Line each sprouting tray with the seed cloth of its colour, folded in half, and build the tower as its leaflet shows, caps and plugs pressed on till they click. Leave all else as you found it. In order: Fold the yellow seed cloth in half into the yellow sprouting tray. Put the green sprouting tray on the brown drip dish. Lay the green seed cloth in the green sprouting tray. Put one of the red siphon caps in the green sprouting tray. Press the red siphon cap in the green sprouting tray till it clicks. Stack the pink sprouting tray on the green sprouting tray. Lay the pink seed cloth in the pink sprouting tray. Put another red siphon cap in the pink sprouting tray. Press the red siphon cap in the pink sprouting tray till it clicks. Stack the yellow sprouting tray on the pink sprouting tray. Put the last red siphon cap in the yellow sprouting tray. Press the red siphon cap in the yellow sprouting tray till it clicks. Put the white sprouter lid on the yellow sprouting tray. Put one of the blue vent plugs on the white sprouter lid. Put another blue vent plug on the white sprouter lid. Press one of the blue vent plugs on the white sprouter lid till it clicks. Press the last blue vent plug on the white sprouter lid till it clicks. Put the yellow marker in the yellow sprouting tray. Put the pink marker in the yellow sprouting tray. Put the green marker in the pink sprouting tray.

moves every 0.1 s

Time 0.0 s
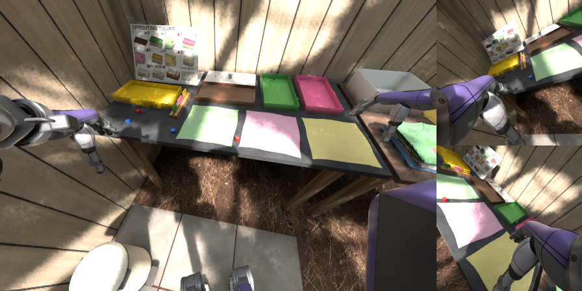C551 R614575335500600500479500598096t515488623i521606624m504606625r487607622e624547241 L432568307500600500521500402096t515512623i521394624m504394625r488393622e388560242

hold
B500499499
B501497498
B502493496
B503489494
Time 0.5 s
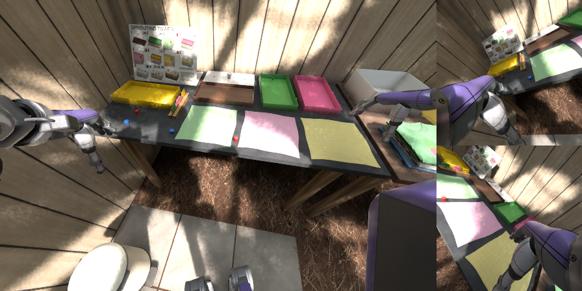C551 R614575335500600500479500598096t515488623i521606624m504606625r487607622e624547241 L432568307500600500521500402096t515512623i521394624m504394625r488393622e388560243

B504486492
B504483490
B505480488
B506477487
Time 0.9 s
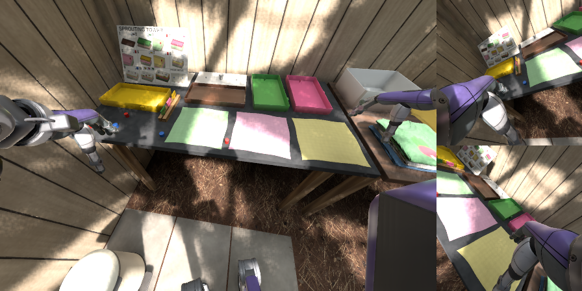C551 R614575335500600500479500598096t515488623i521606624m504606625r487607622e624547241 L432569307500600500521500402096t515512623i521394624m504394625r488393622e388560242

B506474485
B507471483
B508469482
B508467481
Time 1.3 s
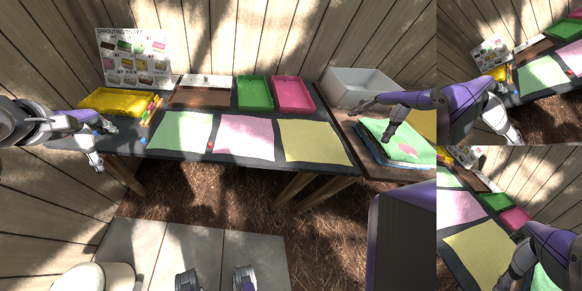C551 R614575335500600500479500598096t515488623i521606624m504606625r487607622e624547241 L432568307500600500521500402096t515512623i521394624m504394625r488393622e388560243

B508465480
B509464479
B509463478
B509461477
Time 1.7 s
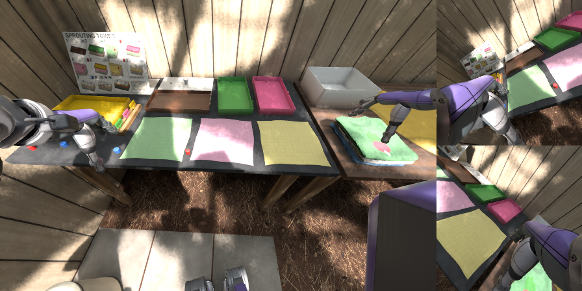C551 R614575335500600500479500598096t515488623i521606624m504606625r487607622e624547241 L432569307500600500521500402096t515512623i521394624m504394625r488393622e388560242

B509461478
B510461477
B509461477
B509462478
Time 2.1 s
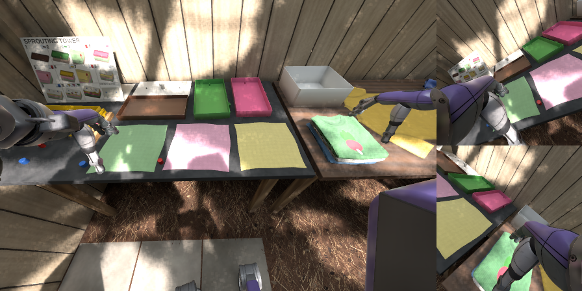C551 R614575335500600500479500598096t515488623i521606624m504606625r487607622e626547241 L432568307500600500521500402096t515512623i521394624m504394625r488393622e390560244

B509463478
B509463478
B509465480
B508466480
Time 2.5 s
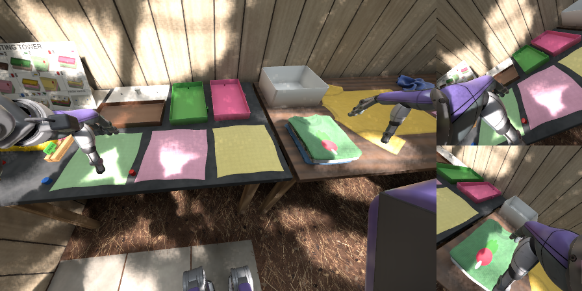C551 R614575335500600500479500598096t515488623i521606624m504606625r487607622e624547241 L432568307500600500521500402096t515512623i521394624m504394625r488393622e388560242

B508468481
B507470483
B507473485
B506476486
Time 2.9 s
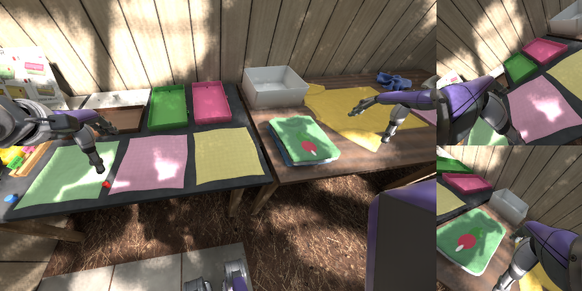C551 R614575335500600500479500598096t515488623i521606624m504606625r487607622e623547241 L432568307500600500521500402096t515512623i521394624m504394625r488393622e387560242

B505478487
B505481488
B504484490
B503487493
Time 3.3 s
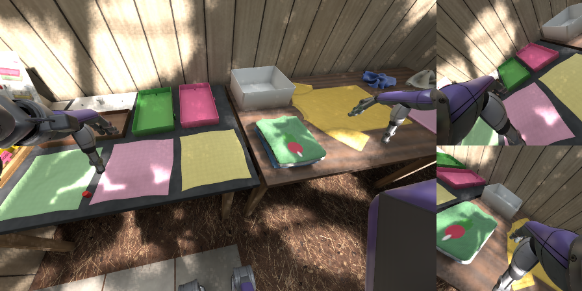C551 R614575335500600500479500598096t515488623i521606624m504606625r487607622e623547241 L432568307500600500521500402096t515512623i521394624m504394625r488393622e387560242

B502491495
B502494497
hold
hold
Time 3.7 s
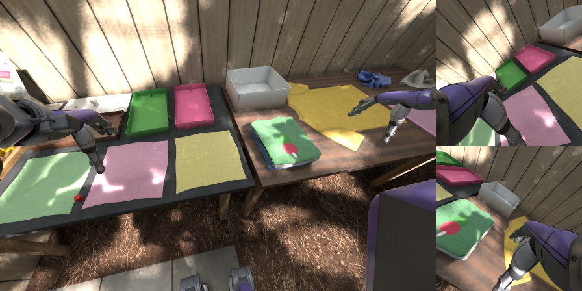C551 R614575335500600500479500598096t515488623i521606624m504606625r487607622e623547241 L432568307500600500521500402096t515512623i521394624m504394625r488393622e387560242

hold
hold
hold
hold
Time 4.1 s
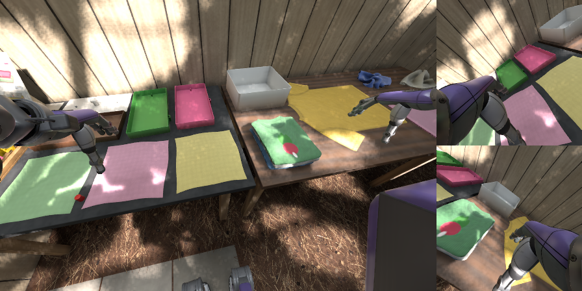C551 R614575335500600500479500598096t515488623i521606624m504606625r487607622e624547241 L432568307500600500521500402096t515512623i521394624m504394625r488393622e388560242

R480502501t500505501i500495501m500494500r500495500 L506504504t500495501i500505501m500506500r500506500e500498504
R461505501t500511501i500489501m500489500r500489500 L512509507t500489501i500511501m500511500r500511500e501496508
R453506501t500511501i500488501m500488500r500488500 L514510509t500489501i500512501m500512500r500512500e501495509
R453506501t500513500i500488500m500488500r500488500 L513510509t500487500i500512500m500512500r500512500e502496510
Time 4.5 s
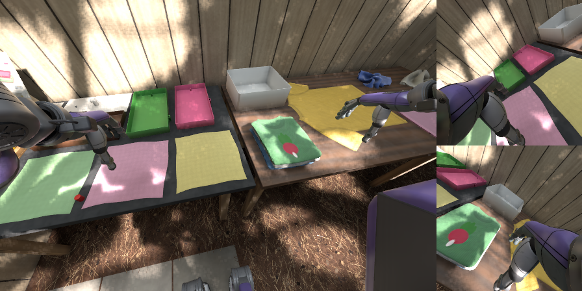C551 R603577335500600500479500598087t515495624i521597626m504599625r488599622e624546242 L435571309500600500521500402087t515505624i521403626m504402625r488401622e388559245

R453505501t500512500i500489500m500488500r500488500 L514510509t500488500i500511500m500512500r500512500e505501511
R453506501t500511500i500489500m500488500r500489500 L514511508t500489500i500511500m500512500r500511500
R454505502t501517500i500491500m500495500r500493500 L514510509t500483500i500509500m500505500
R454505502t500502500i500499500r500499500 L513511508t500498500i500501500r500501500
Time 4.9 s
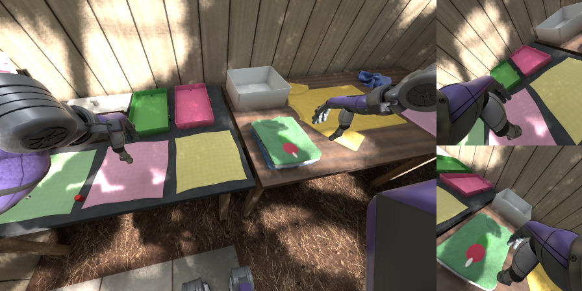C551 R581579336500600500479500598056t515512624i521582626m504583625r488584622e625540248 L442576313500600500521500402056t515488624i521418626m504417625r488416622e391561250

R452505502t500507500i500495500m500497500r500498500 L514510509t500493500i500505500m500503500r500501500
R454506501t499496500i500501500m500498500r500499500 L514510509t500504500i500499500m500502500r500501500
R454506501 L513510508
R454506501 L513510508i500498500
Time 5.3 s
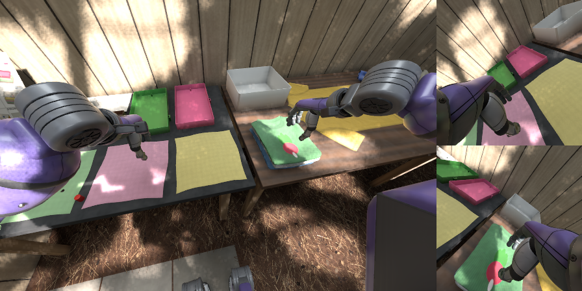C551 R560582336500600500479500598053t515514625i521581626m504582625r488583622e622525263 L448580317500600500521500402053t515486625i521419626m504418625r488417622e396564255

R454505501t500498500e479463543 L514510509
R454505502 L514510509
R452506502 L514510509
R453505501 L514511508
